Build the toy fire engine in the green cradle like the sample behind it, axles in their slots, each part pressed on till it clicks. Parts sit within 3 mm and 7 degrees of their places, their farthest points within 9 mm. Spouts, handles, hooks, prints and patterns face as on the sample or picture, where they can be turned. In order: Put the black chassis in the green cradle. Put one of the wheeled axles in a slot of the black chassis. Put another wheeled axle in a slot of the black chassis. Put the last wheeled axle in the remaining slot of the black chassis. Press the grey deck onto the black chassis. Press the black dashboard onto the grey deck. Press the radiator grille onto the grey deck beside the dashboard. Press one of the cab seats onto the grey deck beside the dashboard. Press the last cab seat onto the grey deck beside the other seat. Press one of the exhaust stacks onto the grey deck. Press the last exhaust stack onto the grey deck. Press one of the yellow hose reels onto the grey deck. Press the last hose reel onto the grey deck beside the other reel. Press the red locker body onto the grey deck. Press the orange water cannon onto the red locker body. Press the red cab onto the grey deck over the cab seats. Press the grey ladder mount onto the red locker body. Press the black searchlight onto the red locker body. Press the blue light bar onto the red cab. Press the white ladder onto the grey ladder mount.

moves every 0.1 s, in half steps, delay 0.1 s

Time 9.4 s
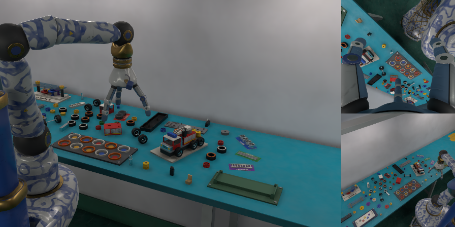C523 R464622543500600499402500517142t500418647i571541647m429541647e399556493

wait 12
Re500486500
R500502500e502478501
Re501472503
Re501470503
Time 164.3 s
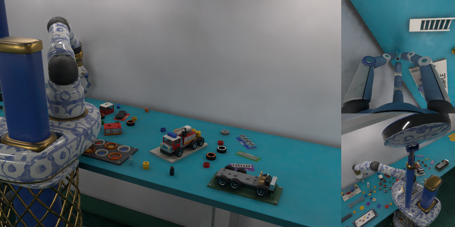C523 R382680745507600505402508483018t500483647i514508647m485508646e381579670

hold
hold
Rt500503500i497499500m502499500
Rt500505500i495498500m504498500
Rt500505500i495497500
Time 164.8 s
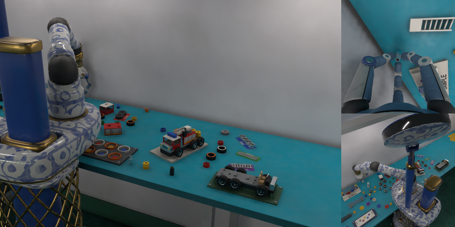C523 R382681745507600505402508483017t500483647i514508647m485508646e381579670

Rt500505500i495497500m504498500
Rt500505500i495497500m504497500
Rt500501500i499499500m504497500
Rt500503498i496497497m503498498
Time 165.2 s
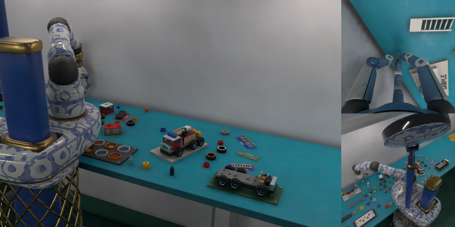C523 R382681745507600505402508483007t500488647i509506648m489506647e381579670

Rt500506496i492495494m507496495
Rt500509495i489494493m509495494
Rt500506497i492496496m507496496
Rm507496496
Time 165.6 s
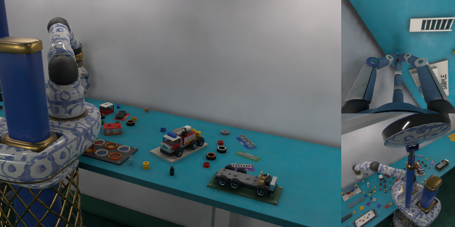C523 R382681745507600505402508483005t500489646i508505646m490506646e381579670

Rt500506497
Ri492495495
hold
hold
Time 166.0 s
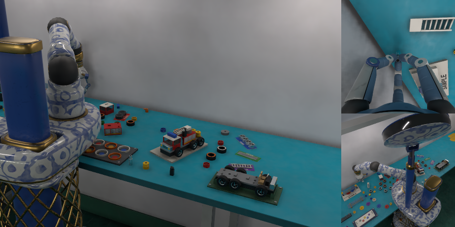C523 R382681745507600505402508483005t500489646i508505647m490506646e381579670

R500490500
R500476500
R501460498m508495495
R501450498
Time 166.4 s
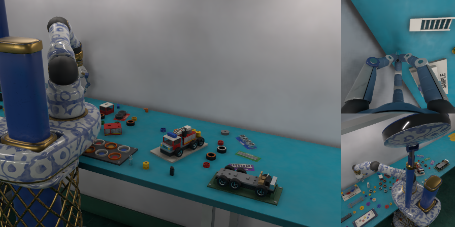C523 R382679745507600505402508483005t500489646i508505646m490506646e381578669

R501450498t500507497
R500454500i491495495
R500466500e497486494
R500480500e495494497
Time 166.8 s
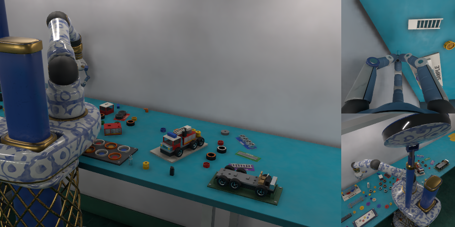C523 R382669745507600505402508483005t500489646i508505646m490506646e381572667

R500490500e498498499
hold
hold
Rm509495495
